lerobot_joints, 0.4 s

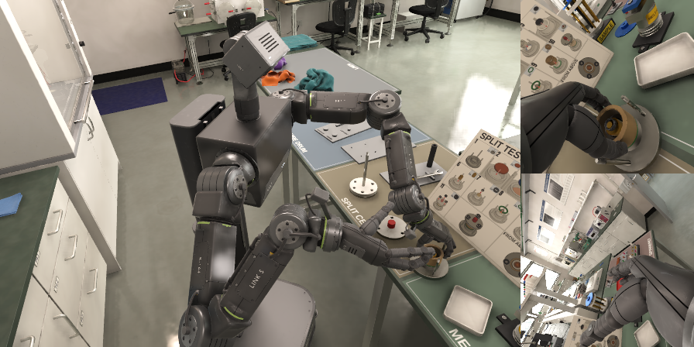R joints 15 53 19 142 48 -67 132, 476 -273 409, 69 73 5, 71 -65 -27, 81, tips 13 -10 103, 18 89 104, 3 90 105, -11 90 102, -24 88 86. L joints 94 12 -117 88 54 -67 102, 579 12 63, 0 0 -100, -98 -19 0, 50, tips 13 -8 104, 20 -70 105, 6 -70 105, -9 -36 47, -19 -35 43. Torso joints 746. Base. Camera 434 -729 852, -36 72 -60, 92 39 -8
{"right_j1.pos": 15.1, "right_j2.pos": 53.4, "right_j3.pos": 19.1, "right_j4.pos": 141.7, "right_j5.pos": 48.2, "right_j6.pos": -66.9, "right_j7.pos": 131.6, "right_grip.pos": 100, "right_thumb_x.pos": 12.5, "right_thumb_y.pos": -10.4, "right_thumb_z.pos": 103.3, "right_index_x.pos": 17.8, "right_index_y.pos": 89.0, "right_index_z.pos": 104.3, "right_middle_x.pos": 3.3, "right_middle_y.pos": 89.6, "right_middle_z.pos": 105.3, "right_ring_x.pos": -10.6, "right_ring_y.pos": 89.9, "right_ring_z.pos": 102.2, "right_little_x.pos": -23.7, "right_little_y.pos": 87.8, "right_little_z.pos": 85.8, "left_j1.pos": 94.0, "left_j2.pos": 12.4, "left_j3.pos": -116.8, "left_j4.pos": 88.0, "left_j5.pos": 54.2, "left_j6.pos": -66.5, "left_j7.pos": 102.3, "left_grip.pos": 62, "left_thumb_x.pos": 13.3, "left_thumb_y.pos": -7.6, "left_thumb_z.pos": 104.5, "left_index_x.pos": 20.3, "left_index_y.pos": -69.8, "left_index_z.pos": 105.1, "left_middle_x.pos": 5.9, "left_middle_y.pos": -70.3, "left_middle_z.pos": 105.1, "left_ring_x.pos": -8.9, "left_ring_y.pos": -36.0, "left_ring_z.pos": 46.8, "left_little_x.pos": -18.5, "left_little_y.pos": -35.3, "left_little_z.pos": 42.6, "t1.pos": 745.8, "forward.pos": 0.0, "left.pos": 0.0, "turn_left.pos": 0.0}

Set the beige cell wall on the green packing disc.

{"right_j1.pos": 15.1, "right_j2.pos": 53.4, "right_j3.pos": 19.1, "right_j4.pos": 141.7, "right_j5.pos": 48.2, "right_j6.pos": -67.0, "right_j7.pos": 131.6, "right_grip.pos": 100, "right_thumb_x.pos": 12.5, "right_thumb_y.pos": -10.3, "right_thumb_z.pos": 103.3, "right_index_x.pos": 17.8, "right_index_y.pos": 89.0, "right_index_z.pos": 104.3, "right_middle_x.pos": 3.3, "right_middle_y.pos": 89.6, "right_middle_z.pos": 105.3, "right_ring_x.pos": -10.6, "right_ring_y.pos": 89.9, "right_ring_z.pos": 102.2, "right_little_x.pos": -23.7, "right_little_y.pos": 87.8, "right_little_z.pos": 85.8, "left_j1.pos": 94.1, "left_j2.pos": 12.7, "left_j3.pos": -116.9, "left_j4.pos": 88.4, "left_j5.pos": 54.0, "left_j6.pos": -66.5, "left_j7.pos": 102.4, "left_grip.pos": 44, "left_thumb_x.pos": 13.9, "left_thumb_y.pos": -14.1, "left_thumb_z.pos": 104.5, "left_index_x.pos": 19.8, "left_index_y.pos": -66.3, "left_index_z.pos": 105.1, "left_middle_x.pos": 5.9, "left_middle_y.pos": -67.3, "left_middle_z.pos": 105.1, "left_ring_x.pos": -9.1, "left_ring_y.pos": -36.2, "left_ring_z.pos": 46.8, "left_little_x.pos": -18.1, "left_little_y.pos": -34.8, "left_little_z.pos": 43.0, "t1.pos": 745.8, "forward.pos": -0.1, "left.pos": 0.1, "turn_left.pos": 0.0}
